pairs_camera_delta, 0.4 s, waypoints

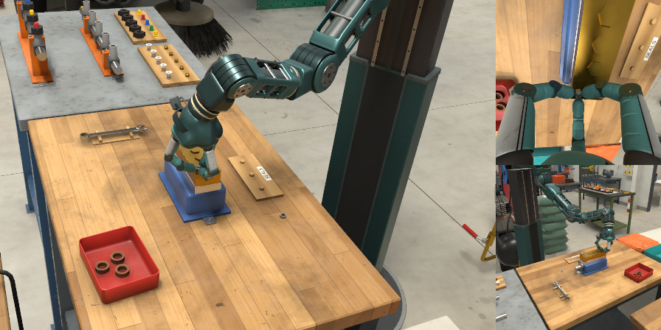R -101 13 1217, -2 75 66, 100 -2 5, 14, tips 0 -16 136, 14 8 136, -13 7 136. Base. Camera 807, 9 -83 -55

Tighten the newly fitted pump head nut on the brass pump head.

position x=-1 y=+0 z=+0 rotation rx=+0.7 ry=-10.2 rz=-6.3 grip=+1 thumb thumb_x=+0 thumb_y=+0 thumb_z=+0 index index_x=+0 index_y=+0 index_z=+0 middle middle_x=+1 middle_y=+0 middle_z=+0 | base forward=+0 left=+0 turn_left=+0.1
